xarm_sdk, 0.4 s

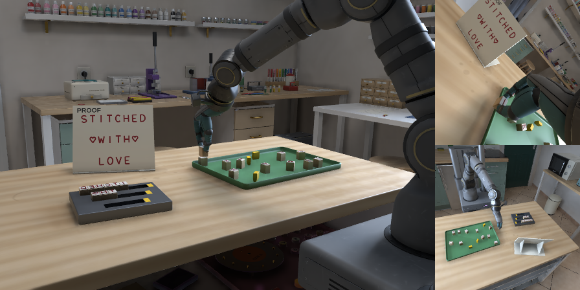R 565 127 78, -1 0 -100, 99 -11 -1, 7, tips 13 26 104, 13 53 105, 6 37 53. Base. Camera -278 638 307, 82 -53 -22, -54 -84 1
arm.set_servo_cartesian([565.3, 126.6, 77.7, -179.6, 0.1, 83.5])
arm.set_gripper_position(70)
arm.move_thumb(13.1, 25.8, 103.9)
arm.move_index(13.4, 53.2, 104.9)
arm.move_middle(5.6, 37.0, 53.5)
base.move(0.0, 0.0, 0.0)

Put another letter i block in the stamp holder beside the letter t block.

arm.set_servo_cartesian([522.7, 252.6, 72.7, -179.5, 0.0, 83.5])
arm.set_gripper_position(0)
arm.move_thumb(14.7, 38.6, 100.0)
arm.move_index(14.9, 42.3, 101.4)
arm.move_middle(5.5, 37.0, 54.1)
base.move(0.0, 0.2, 0.0)
